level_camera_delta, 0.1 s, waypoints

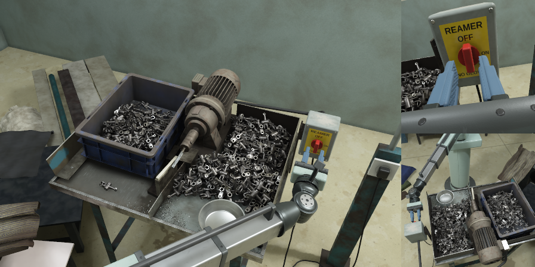R 348 791 782, 38 0 93, 93 0 -38, 31. Camera 965, 0 67 74, 100 0 0

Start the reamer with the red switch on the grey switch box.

R510500526
